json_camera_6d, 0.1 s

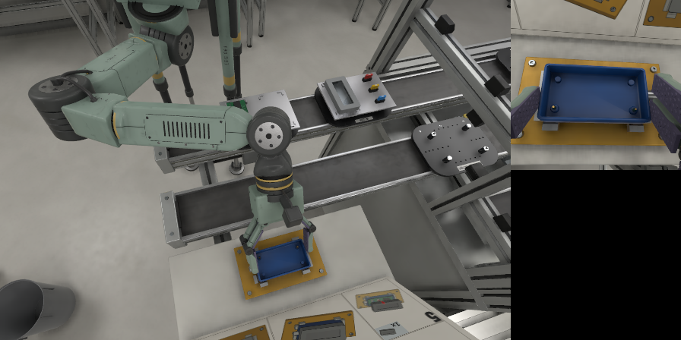R 50 164 505, 11 92 37, -95 20 -22, 103. Base. Camera 568, 4 -43 -90
{"arm": {"position": [0.050, 0.164, 0.505], "rotation": [0.281, 0.325, -0.903, -0.954, 0.200, -0.225], "gripper": 0.103}, "base": [0.000, 0.000, 0.000]}

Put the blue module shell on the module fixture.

{"arm": {"position": [0.049, 0.167, 0.512], "rotation": [0.280, 0.323, -0.904, -0.954, 0.200, -0.224], "gripper": 0.117}, "base": [0.000, 0.000, 0.000]}
